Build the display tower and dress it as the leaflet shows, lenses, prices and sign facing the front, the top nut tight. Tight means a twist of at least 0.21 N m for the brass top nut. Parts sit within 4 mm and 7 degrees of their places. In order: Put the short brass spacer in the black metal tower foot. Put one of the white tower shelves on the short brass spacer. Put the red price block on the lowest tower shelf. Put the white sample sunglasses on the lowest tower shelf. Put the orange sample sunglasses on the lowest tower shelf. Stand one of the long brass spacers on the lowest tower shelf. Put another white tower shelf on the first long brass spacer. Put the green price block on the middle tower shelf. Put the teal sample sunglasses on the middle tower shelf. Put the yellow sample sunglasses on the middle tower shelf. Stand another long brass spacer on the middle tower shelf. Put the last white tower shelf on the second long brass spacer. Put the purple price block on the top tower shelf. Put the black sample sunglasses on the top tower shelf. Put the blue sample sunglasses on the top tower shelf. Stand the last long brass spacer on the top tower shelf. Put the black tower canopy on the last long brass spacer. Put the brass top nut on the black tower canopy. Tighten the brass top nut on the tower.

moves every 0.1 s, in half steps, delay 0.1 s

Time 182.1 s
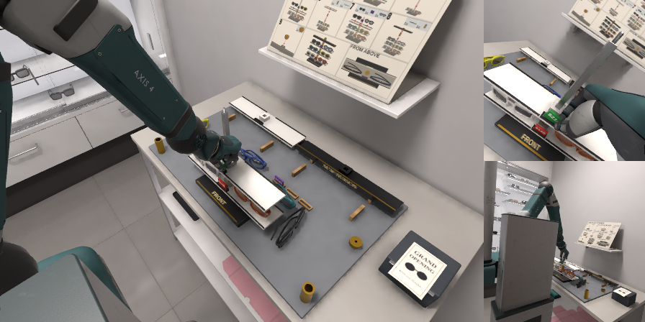C546 R480635379486598511576503565000t515540624i516557626m506545564e441508315

R497482499t500496500
R499472498t500497500
R503460495501502502500t500497500m500498503
R506446492501508504500m500499504
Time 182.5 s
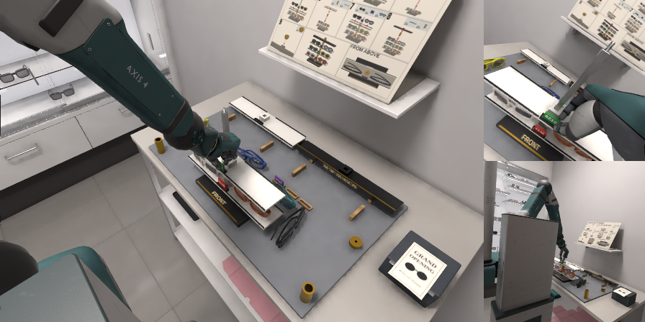C546 R480632379486598512576503565002t515536624i516560625m506545564e439506312

R510426486502516508500t500498500m500498505
R516408484504524513500m500500507
R520394485504532518500
R524388488503536522500
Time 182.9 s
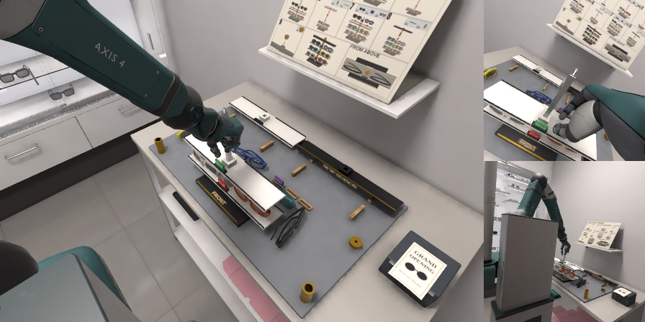C546 R482616377482597516583506556003t515533624i515561625m506543570e432501301

R520394491503536522500
R517406494504532520500m500500501
R513430496502524514500
R510456497501516510500
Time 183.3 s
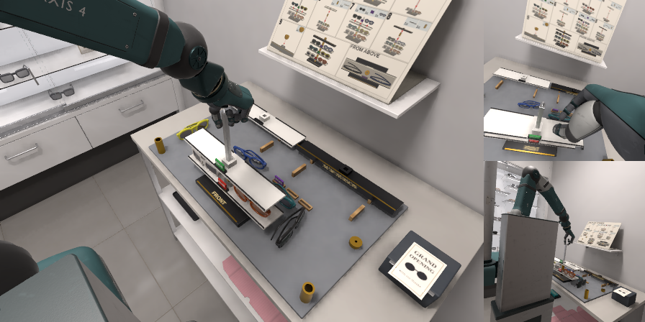C546 R486593375473593525593519533004t515533624i515561625m506543574e424498290

R506478500
R502494499499502503500
hold
hold
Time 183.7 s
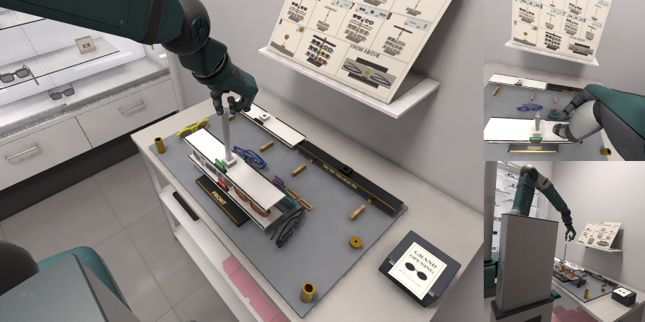C546 R487587375470591527594523526004t515533624i515561625m506543574e423498288

B501500500
B509500500
B524500500
B539500499
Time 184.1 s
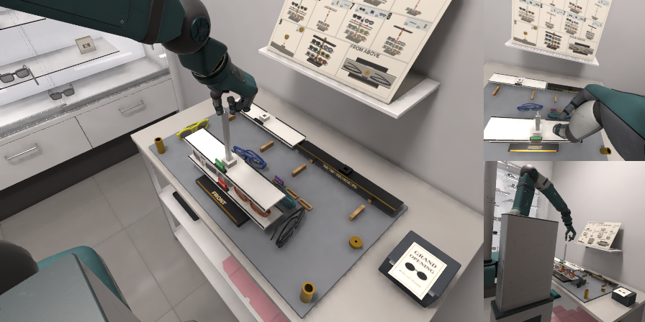C546 R486587375470591527594523526004t515533624i515561625m506543574e422498289

B547500499
B547500499
B539500500
B525500500
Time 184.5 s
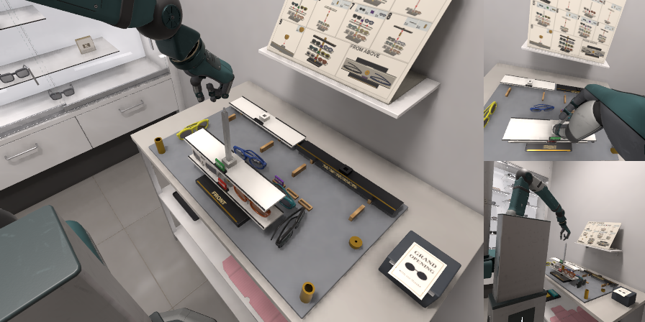C546 R474588390470592527594523526004t515533624i515561625m506543574e410498303

hold
hold
hold
hold
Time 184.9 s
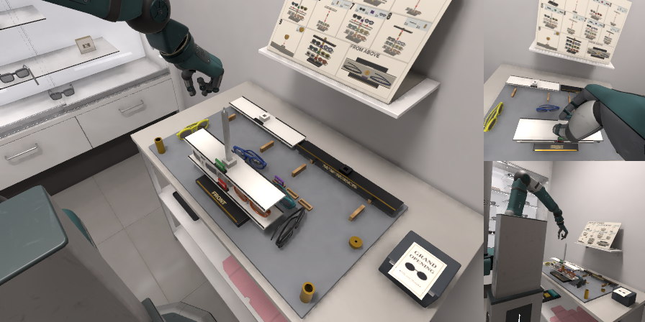C546 R470587394470591527594523526004t515533624i515561625m506543574e406498308

hold
hold
hold
hold
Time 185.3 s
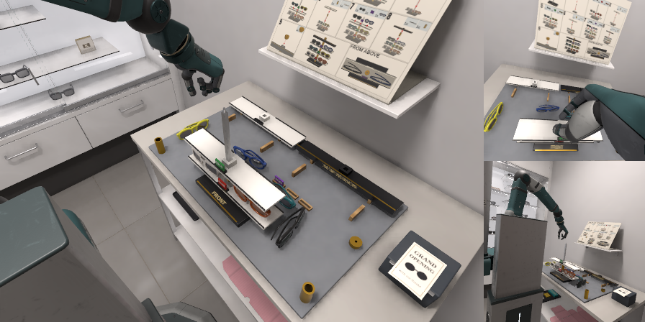C546 R470588394470591527594523526004t515533624i515561625m506543574e406498308

hold
hold
Rt500499500i500501500
Rt500492502i500510503m499501506
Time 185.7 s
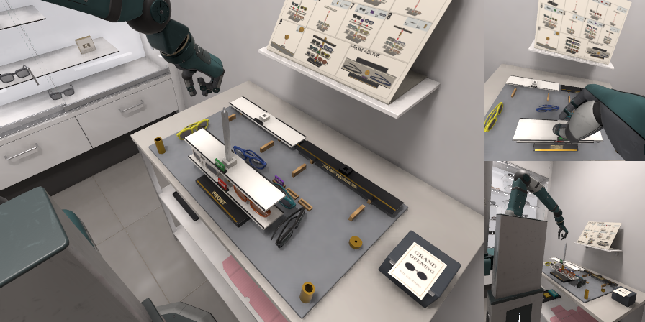C546 R470588394470591527594523526004t515533624i515561625m506543574e406498308

Rt500477503i500523503m498509529
Rt500463500i503536500m497537547
Rt500464497i503532497m497560542
Rt500475496i505522496m499554522
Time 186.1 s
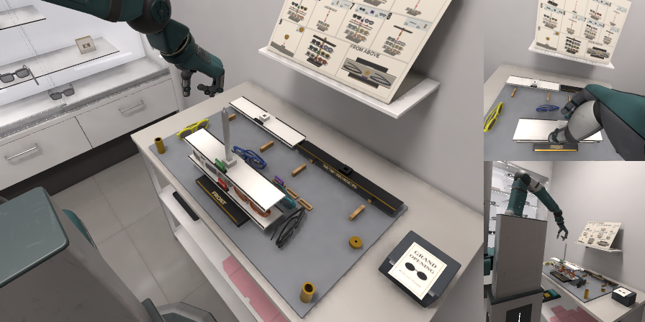C546 R470588394470591527594523526040t515513627i516584628m505552604e406498308

Rm501527503
Rm501510499
hold
hold
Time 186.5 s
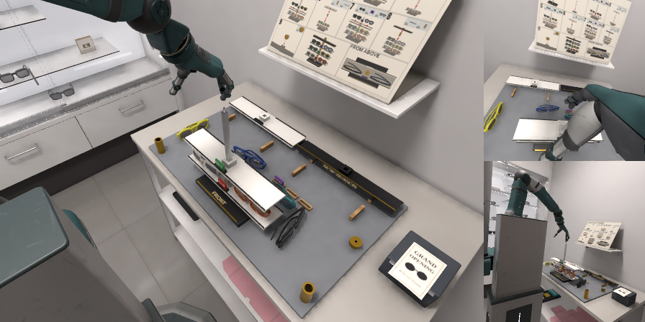C546 R470588394470591527594523526096t515488623i521605624m504603625e406498308

hold
R514504506500510506500t500508501i500496501m500495500
R532510509500524513500t500516501i500488501m500488500
R551520509499538521500t500515501i500487501m500488500
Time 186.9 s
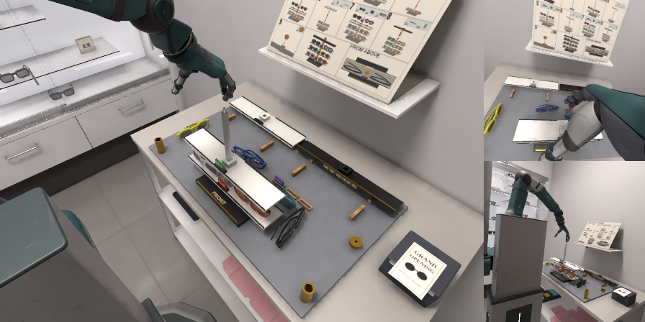C546 R472588394469590529594526521095t515492624i521603625m504603625e407498309

R561530506497552530500t500513500i501489500m500488500
R566540496496564533500t500513500i501490500m500488500
R567548485492568534500t500514500i500489500m500488500
R565552479490570535500t500514500i500489500m500488500
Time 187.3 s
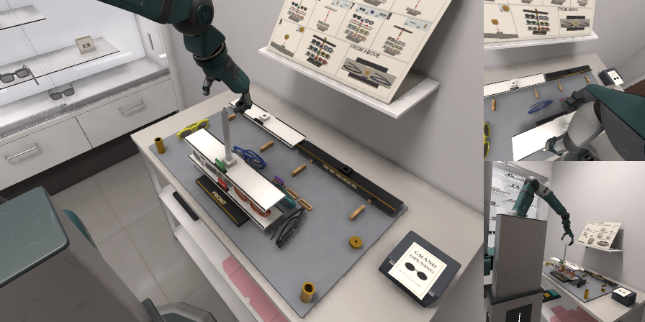C546 R484595395463583541586547482061t515510624i521587626m504587625e418501318

R563554480489572531500t500511500i500489500m500488500
R559556481488570529500t500509500i500488500m500488500
R557556482485568526500t500509500i500487500m500488500
R556558486483566524500t500509500i500487500m500488500
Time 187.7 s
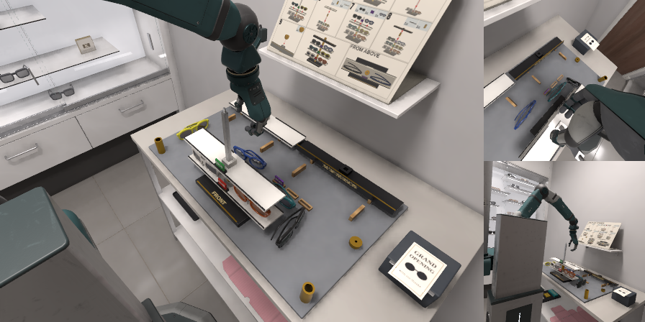C546 R497607392469579552552560439033t515524624i521572626m504572625e432508328

R555558489482566523500t500501499i500497499m500499499
R554560491479564519500t501506498i500495498m500497499
R550560492478562517500t500503500i500497500m500496500
R549562495476560516500t500502501m500496501
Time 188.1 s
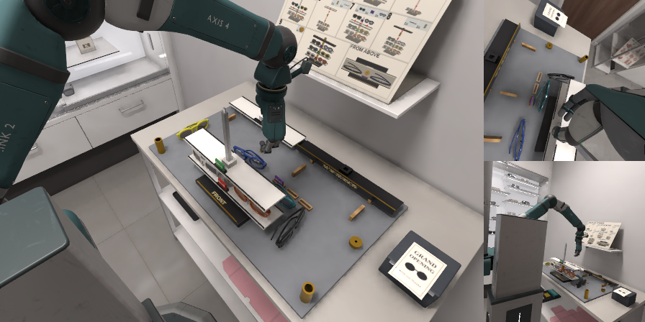C546 R510620389482583553506554416019t515530623i521563625m504565625e447521336

R549562497473558515500t500501501m500497500
R547564497473556513500t500502499i500498499
R545566496472554511500t500501500i500499500m500499500
R537566490470552510500
